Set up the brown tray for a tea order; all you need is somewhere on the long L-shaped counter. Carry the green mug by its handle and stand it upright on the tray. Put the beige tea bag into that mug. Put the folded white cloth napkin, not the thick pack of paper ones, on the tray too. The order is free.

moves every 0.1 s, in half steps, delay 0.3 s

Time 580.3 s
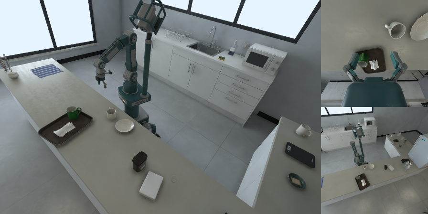C540 R398700534500600500581500441070

B500520510
B500525512
B500529515
B499534518
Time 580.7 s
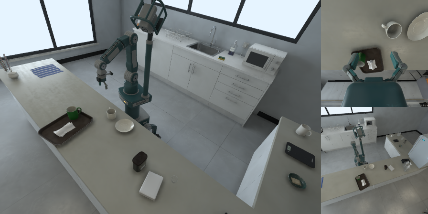C540 R402700530500600499582500442070

B499538520
B499542522
B499546524
B499550526
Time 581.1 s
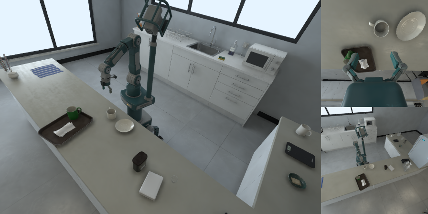C540 R414700517500600500584500447070

B499554528
B499557529
B499560531
B498563533
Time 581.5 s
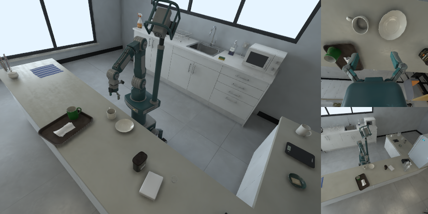C540 R432700500500600500588500452070

B498566534
B498568535
B498569536
B498570536
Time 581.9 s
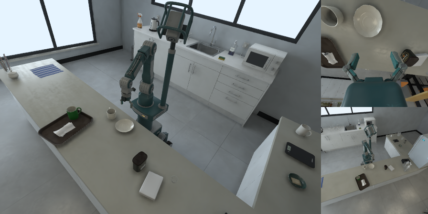C540 R459700479500600500592500461070

B498571537
B497573538
B497573538
B497573538
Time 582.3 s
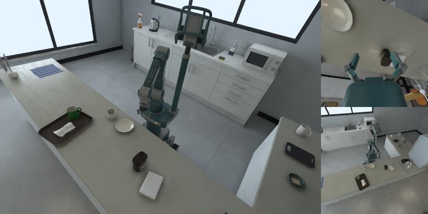C540 R498700454500600500596500473070

B498573538
B498572537
B498571537
B498570536
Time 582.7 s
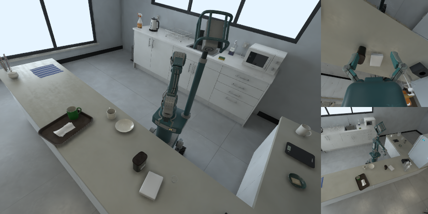C540 R532700438500600500598500483070

B498569535
B498567535
B498564534
B498561532
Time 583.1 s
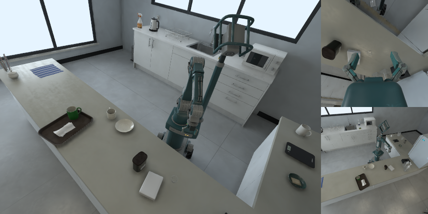C540 R572700425500600500600500494070

R496496502 B498558530
B499555529
B499552527
B499549525
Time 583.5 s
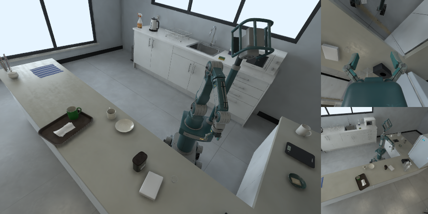C540 R613700416500600500600500506070

B499545523
B499540521
B499536519
B500532516
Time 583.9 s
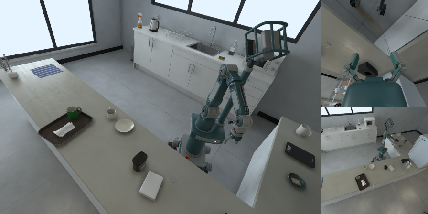C540 R643700412500600500599500514070

B500527514
B500522512
B500517509
B500512506
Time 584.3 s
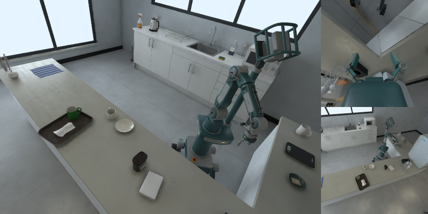C540 R663700411500600500598500519070

B500507504
hold
hold
R501498502
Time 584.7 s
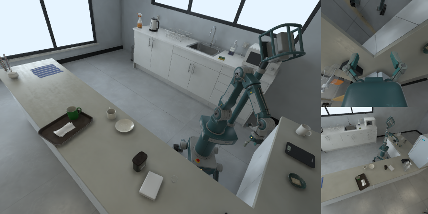C540 R672700411500600500598500522070

R515504499500496500500
R533512495500490500500
R556522491500484500500
R574528489500480500500
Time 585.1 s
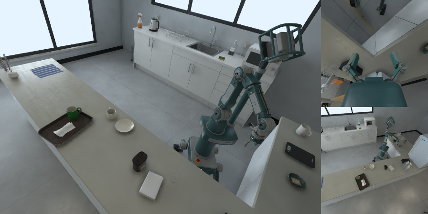C540 R673700411500600500597500522070

R587532487500476500500
R591536485499474498496
R592536484499474498500
R593536486499474498495
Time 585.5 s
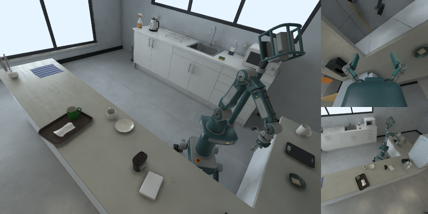C540 R687706408499600500594501535070

R593536486499474498500
R592534484499474498500
R592534484499474498500
R593536486501474497500
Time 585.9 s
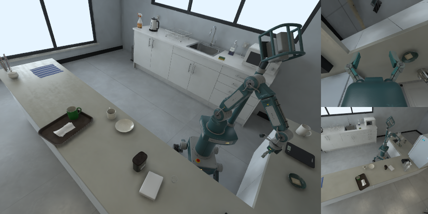C540 R708715405499600500585501553065

R592536484501474497500
R592536484499474498497
R592536484499474498500
R593536486500474500496
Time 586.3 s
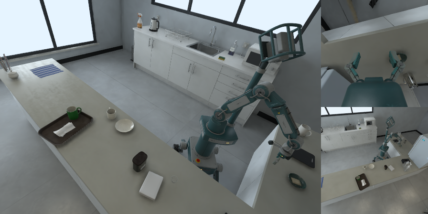C540 R729723401500600500572500569065

R593534486500472500500
R592534484499472498500
R592536484499474498500
R591534485499476498500
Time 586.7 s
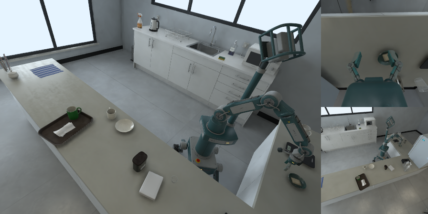C540 R750732398499600500557500582060

R578530487499478498500
R564524489499482498500
R541514493499488498500
R521504497499492498500
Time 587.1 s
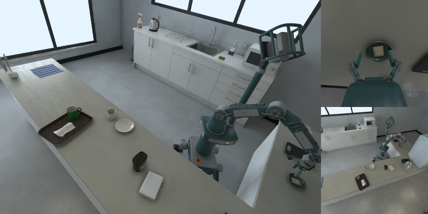C540 R770741394499600500540500592060

R508498498
R504498500
hold
hold
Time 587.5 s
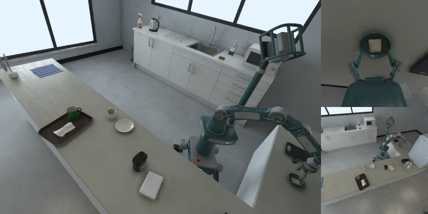C540 R779744393500600500532500595060

hold
hold
hold
R497496504
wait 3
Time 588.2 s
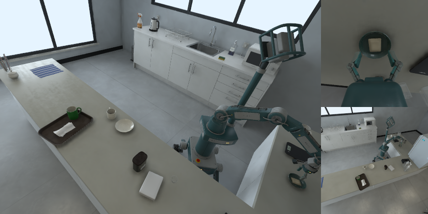C540 R779744392500600500532500595060

R508514498
R519536493
R525552492
R525556492500502500500
R517554494
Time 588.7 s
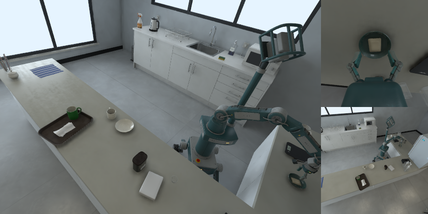C540 R780745392500600500532500595060

R506548499
R501534502499500498500
R498522501
R498510501
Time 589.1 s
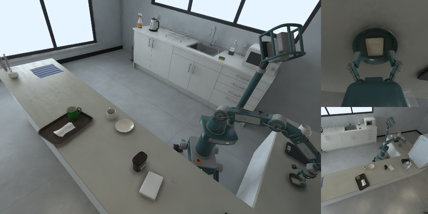C540 R785758390499600500533500594060

R498502501
hold
hold
hold
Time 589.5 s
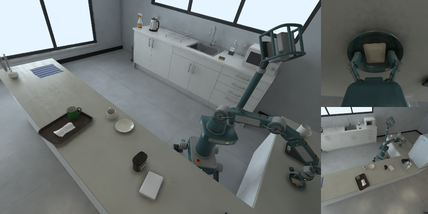C540 R785765390500600500533500594060

R497492504500500500487
R497488504500500500475
R499488503
R498490501500500500471
R498490501
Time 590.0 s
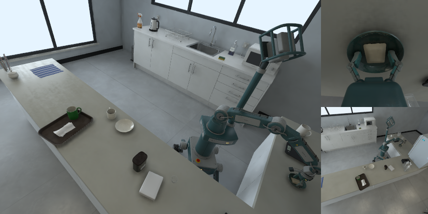C540 R785765390500600500533500594060

R498492501500500500490
R499494503499500498490
R499496503499500498492
hold
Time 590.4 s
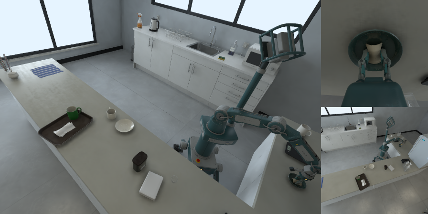C540 R785763390500600500533500594024

R498492501
R498472501
R498450501
R495434503
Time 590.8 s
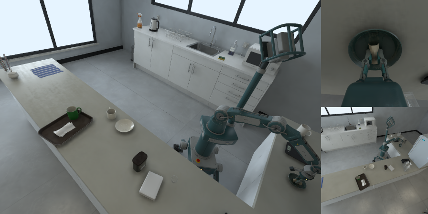C540 R786763390500600500533500594010

R487428502
R465430501500508500500
R440438500501518502500
R420446499501524502500
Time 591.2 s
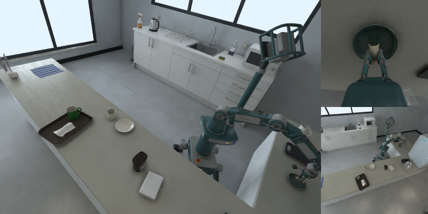C540 R785756390500600500533500594010

R405456497500526500500
R399460498500526500500
R399460498500528500500
R399460498501528502500
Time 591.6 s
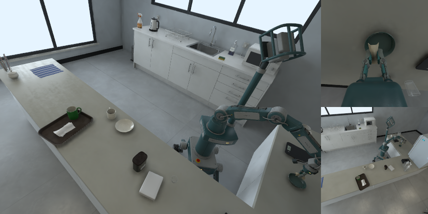C540 R774741390500600500543500590010

R399460498501528502500
R401460497501528502500
R401460497500526500500
R399462498500526500500
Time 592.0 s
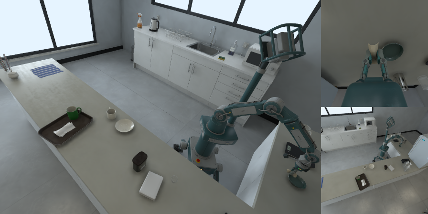C540 R752732389500600500561500579010

R399462498501528502500
R401460497501528502500
R401460497499526503500
R402460498499526503500
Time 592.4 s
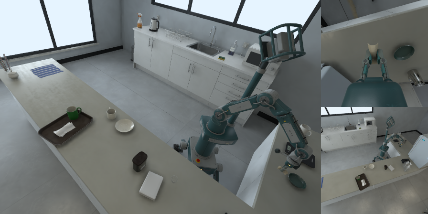C540 R730724388501600500576499565010

R403462498500526500500
R412464498500524500500
R426470498501522502500
R446478499501514502500
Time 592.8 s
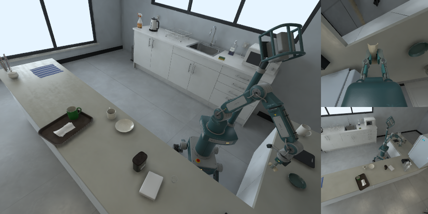C540 R708716387500600500588500548010

R469486500500508500500
R485492501
hold
hold
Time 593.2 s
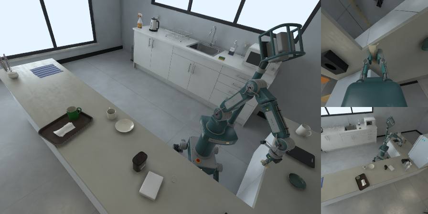C540 R692710387500600500594500533010

hold
B500499499
B500495496
B501489491
B502481486
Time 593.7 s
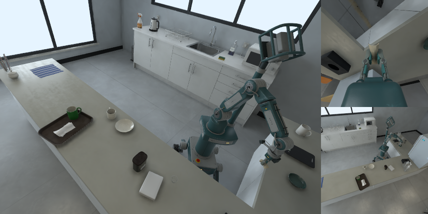C540 R690710386500600500595500532010

B502475481
B502470476
B502465471
B503460467
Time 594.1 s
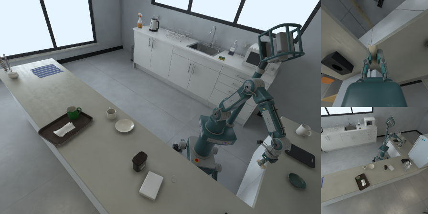C540 R683710385500600500596500529010

B503455464
B503450460
B503445456
B503442453
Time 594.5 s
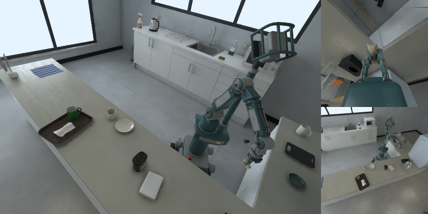C540 R657710383500600500598500521010

B503439450
B503436448
B503433446
B503431445
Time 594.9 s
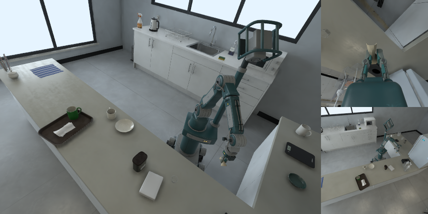C540 R618710385500600500600500508010

B502429443
B502428442
B503428442
B503429443
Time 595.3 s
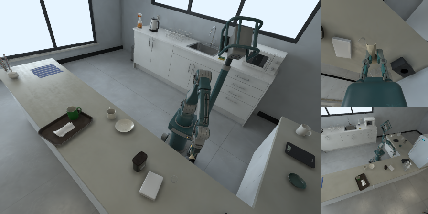C540 R576710392500600500600500493010

B503430443
B503431443
B503432445
B503434447
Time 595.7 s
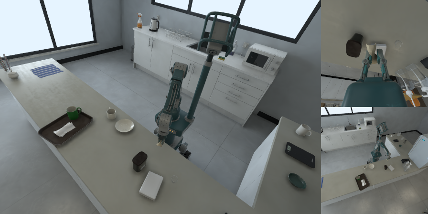C540 R521710412500600500596500473010

B503437449
B503440452
B502444455
B502448457
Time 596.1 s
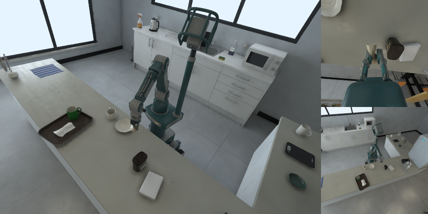C540 R477710437500600500590500457010

B503452461
B503457465
B502462469
B502468474
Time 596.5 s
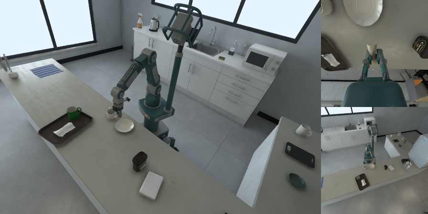C540 R449710461500600500584500446010

B502473479
B502479483
B501485487
B501491492
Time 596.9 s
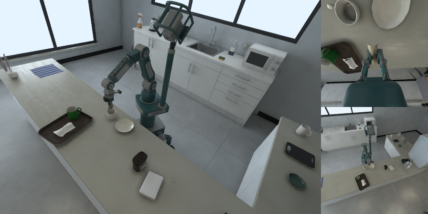C540 R425710485500600500578499437010

hold
hold
hold
hold
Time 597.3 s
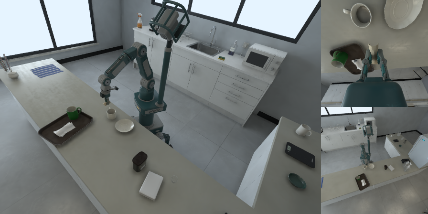C540 R418709494500600500575499434010

hold
hold
R481502507500502500500
R460508508500506500500
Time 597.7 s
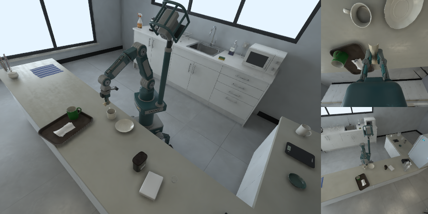C540 R418710494500600500575500434010

R435514511500510500500
R417518513500512500500
R408522516500514500500
R403522515498516501500
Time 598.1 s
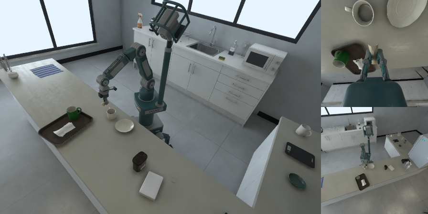C540 R413711494500600500573500432010

R401522516499516503500
R401522516501514502500
R400524515500514500500
R400524515498514501500
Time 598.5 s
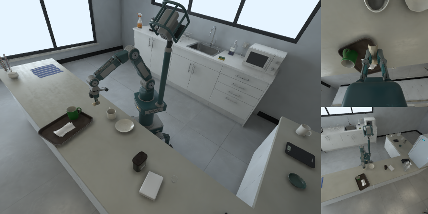C540 R393716497501600500566499425010

R401522516499514503500
R403522515501516502500
R411522514501514502500
R422518513499512503500
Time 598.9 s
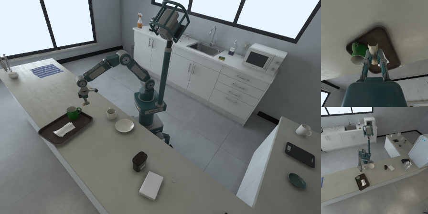C540 R371722500501600500557499418010

R446510508498508501500
R469506506500506500500
R486500502
R493498503
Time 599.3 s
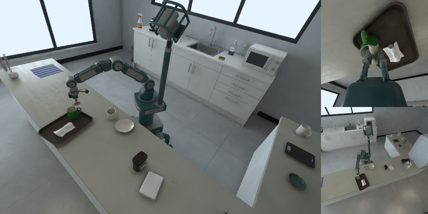C540 R351727503500600500548500412010

hold
R501498502
hold
hold
